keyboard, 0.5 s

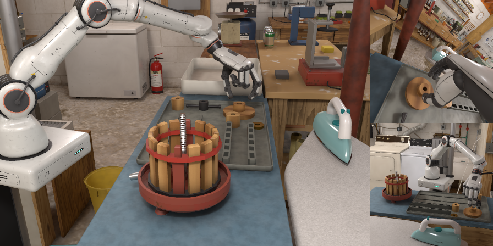R 206 449 1382, 9 100 -4, 91 -9 -40, 61, tips 21 25 177, 33 108 178, 9 108 178, -14 57 94, -30 56 85. Base. Camera 538, -1 38 93, 100 2 0

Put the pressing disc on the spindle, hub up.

> a2 f31 s1
